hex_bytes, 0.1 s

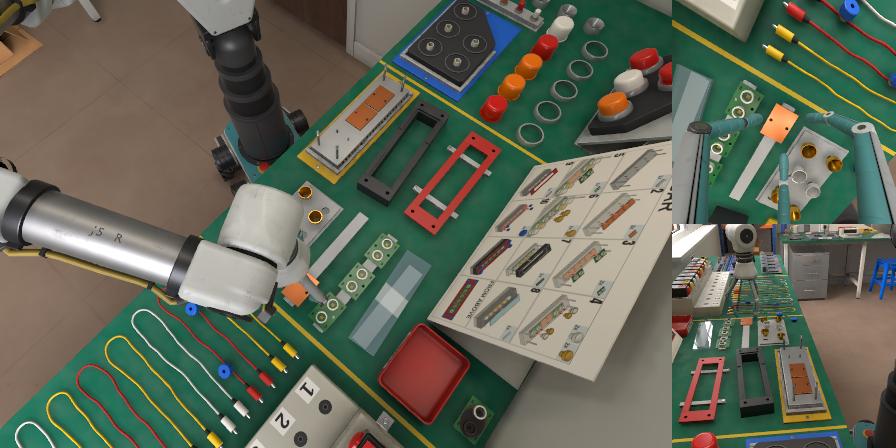R -83 662 139, 0 100 0, -77 1 64, 75, tips 0 -44 200, 38 22 200, -38 22 200. Base. Camera 1483, -1 93 36, 100 1 0

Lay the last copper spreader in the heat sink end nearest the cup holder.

7FB80282980080080092F800800800800800800800800800800800800
